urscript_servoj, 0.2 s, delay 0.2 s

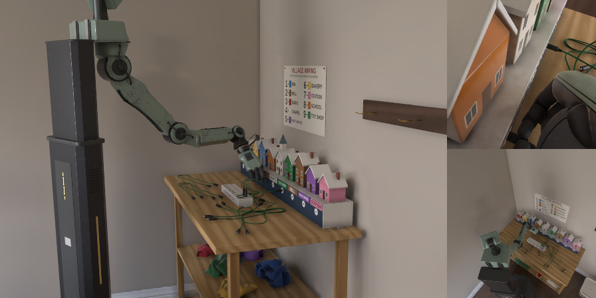R joints 11 38 52 -32 -83 118, 728 -245 43, 38 -3 -93, -48 -86 -17, 0, tips 22 43 128, 25 66 132, 8 54 75, -13 52 67. Torso joints 691. Base. Camera -1096 -1793 613, 70 69 -17, 70 -71 -2
servoj([0.1989, 0.6547, 0.9152, -0.5644, -1.4505, 2.0567])
rq_move(255)
set_thumb([0.022, 0.043, 0.128])
set_index([0.025, 0.066, 0.132])
set_middle([0.008, 0.054, 0.075])
set_ring([-0.013, 0.052, 0.067])
set_torso([0.691])
set_base([0.000, 0.000, 0.0000])

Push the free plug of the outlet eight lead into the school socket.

servoj([0.2008, 0.6927, 0.8504, -0.5670, -1.4161, 2.0691])
set_thumb([0.024, 0.061, 0.118])
set_index([0.029, 0.046, 0.118])
set_middle([0.008, 0.054, 0.076])
set_base([0.000, 0.000, 0.0005])
